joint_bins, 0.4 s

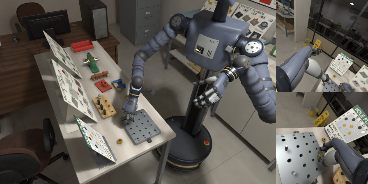R joints 35 30 -46 93 31 -64 23, 585 -139 75, 0 0 -100, 94 34 0, 8, tips 15 34 124, 24 57 125, 6 57 125, -10 43 56, -22 42 51. L joints 43 42 -18 137 40 -90 102, 517 165 436, 46 -69 -56, -84 -55 -1, 96, tips 15 12 123, 21 -106 124, 4 -106 125, -13 -107 122, -28 -104 102. Torso joints 821. Camera 1145 386 995, -56 -48 -68, -68 74 3

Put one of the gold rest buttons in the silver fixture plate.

126 113 122 123 113 127 137 0 128 128 128 128 128 128 128 128 128 128 128 128 128 128 128 128 128 128 128 128 128 128 255 128 128 128 128 128 128 128 128 128 128 128 128 128 128 128 128
